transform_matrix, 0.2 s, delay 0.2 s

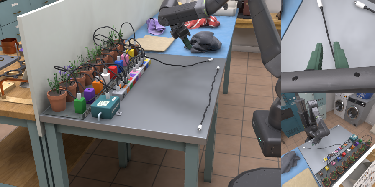R 464 -336 115, -42 -28 -87, -39 91 -11, 20. Base. Camera 535 1300 640, 9 -90 -43, -100 -9 -3
matrix: -0.822 -0.390 -0.416 0.464 -0.292 0.914 -0.281 -0.336 0.490 -0.109 -0.865 0.115; gripper: 0.020
base: 0.000 0.000 0.000

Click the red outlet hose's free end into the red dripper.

matrix: -0.614 -0.505 -0.607 0.406 -0.336 0.863 -0.378 -0.380 0.714 -0.028 -0.699 0.070
